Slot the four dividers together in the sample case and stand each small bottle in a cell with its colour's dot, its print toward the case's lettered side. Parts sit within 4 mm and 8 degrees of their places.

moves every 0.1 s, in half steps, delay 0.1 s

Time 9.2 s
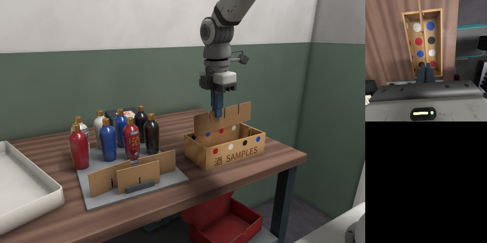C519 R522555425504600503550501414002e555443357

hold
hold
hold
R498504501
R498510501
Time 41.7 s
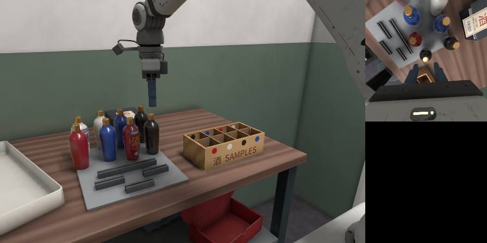C519 R474546427499600500491500600040e533455363

hold
hold
hold
R500514500
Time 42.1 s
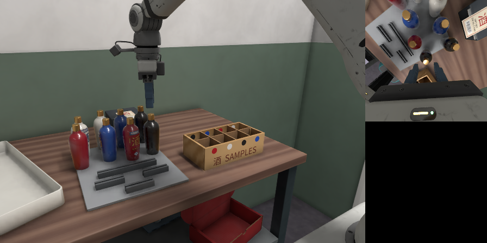C519 R473547427500600500493500600040e532456364

R502530499
R502540499
R500540500
R500534500
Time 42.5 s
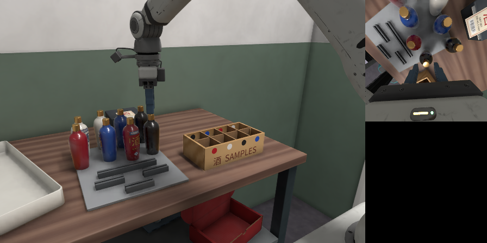C519 R473552427500600500493500600040e531457365

R500526500
R500512500
hold
hold
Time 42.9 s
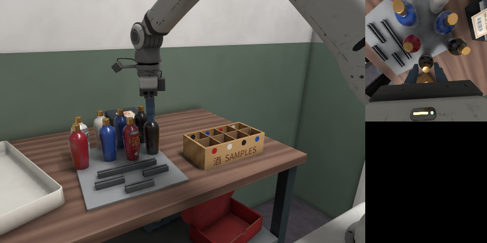C519 R473558427500600500493500600040e530459366

R500500500500500500460
hold
hold
hold
hold
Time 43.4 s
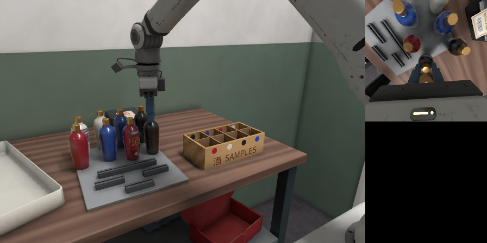C519 R473558427500600500493500600024e530459366

hold
hold
hold
R500480500500496500500
R502458499500488500500
